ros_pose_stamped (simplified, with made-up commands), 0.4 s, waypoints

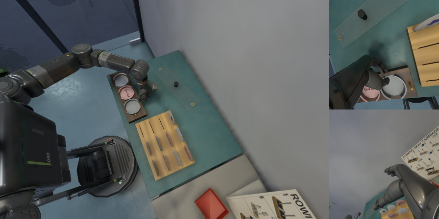R 462 -371 426, 41 90 -13, 91 -41 0, 96, tips 15 -12 123, 21 106 124, 4 106 125, -13 107 122, -28 104 102. L 482 159 66, -61 -26 -75, -69 -29 66, 14, tips 15 -33 124, 23 -62 125, 6 -63 126, -10 -40 66, -21 -39 59. Base. Camera 472 -249 840, 13 36 -92, 93 -37 -1
right_pose: {position: {x: 0.4625, y: -0.3707, z: 0.4264}, orientation: {x: -0.634, y: -0.407, z: -0.552, w: 0.358}}
right_gripper: {position: 0.0960}
right_thumb: {thumb_x: 0.0149, thumb_y: -0.0120, thumb_z: 0.1231}
right_index: {index_x: 0.0211, index_y: 0.1056, index_z: 0.1242}
right_middle: {middle_x: 0.0039, middle_y: 0.1063, middle_z: 0.1253}
right_ring: {ring_x: -0.0125, ring_y: 0.1067, ring_z: 0.1216}
right_little: {little_x: -0.0281, little_y: 0.1044, little_z: 0.1022}
left_pose: {position: {x: 0.4818, y: 0.1595, z: 0.0665}, orientation: {x: 0.778, y: -0.517, z: -0.195, w: 0.297}}
left_gripper: {position: 0.0145}
left_thumb: {thumb_x: 0.0151, thumb_y: -0.0327, thumb_z: 0.1243}
left_index: {index_x: 0.0234, index_y: -0.0615, index_z: 0.1252}
left_middle: {middle_x: 0.0064, middle_y: -0.0627, middle_z: 0.1258}
left_ring: {ring_x: -0.0097, ring_y: -0.0402, ring_z: 0.0657}
left_little: {little_x: -0.0213, little_y: -0.0389, little_z: 0.0591}
base: {forward: 0.0000, left: 0.0000, turn_left: 0.000}

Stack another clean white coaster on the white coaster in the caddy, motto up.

right_pose: {position: {x: 0.4617, y: -0.3707, z: 0.4267}, orientation: {x: -0.633, y: -0.407, z: -0.552, w: 0.358}}
left_pose: {position: {x: 0.4629, y: 0.1486, z: 0.0702}, orientation: {x: 0.783, y: -0.523, z: -0.181, w: 0.283}}
left_gripper: {position: 0.0143}
left_thumb: {thumb_x: 0.0150, thumb_y: -0.0326, thumb_z: 0.1243}
left_index: {index_x: 0.0234, index_y: -0.0617, index_z: 0.1252}
left_middle: {middle_x: 0.0063, middle_y: -0.0620, middle_z: 0.1257}
left_ring: {ring_x: -0.0098, ring_y: -0.0404, ring_z: 0.0655}
left_little: {little_x: -0.0210, little_y: -0.0389, little_z: 0.0591}
base: {forward: -0.0001, left: -0.0001, turn_left: 0.000}
